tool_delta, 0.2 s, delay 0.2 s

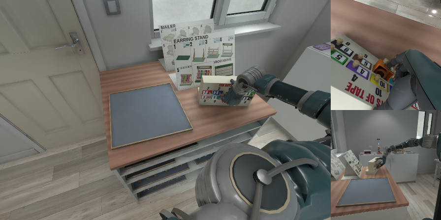R 327 492 563, 4 44 90, -1 90 -44, 69, tips 15 -14 122, 15 97 125, 6 44 74, -10 40 66, -22 39 59. Base. Head -50 48. Camera 1423, 0 74 67, 100 0 0

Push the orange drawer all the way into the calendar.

R500500503504500501482t500525503i500500500m500500500r500500500l500500500 B500500500
